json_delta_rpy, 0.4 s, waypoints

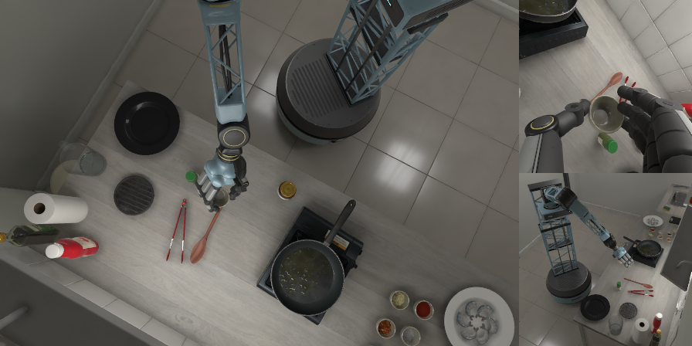R 771 422 226, 40 47 -79, 91 -10 40, 45, tips 0 -37 176, 30 28 177, 0 31 178, -30 35 178. Camera 699 523 1260, -6 -12 -99, -92 40 1

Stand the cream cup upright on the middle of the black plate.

{"arm": {"position": {"x": 55.2, "y": -134.9, "z": -21.5}, "rotation": {"roll": 11.0, "pitch": -0.3, "yaw": -21.6}, "grip": 0.20, "thumb": {"thumb_x": 0.0, "thumb_y": 6.8, "thumb_z": -1.2}, "index": {"index_x": 0.0, "index_y": 0.7, "index_z": -0.1}, "middle": {"middle_x": 0.0, "middle_y": -3.6, "middle_z": -0.9}, "ring": {"ring_x": 0.0, "ring_y": -8.7, "ring_z": -1.8}}}
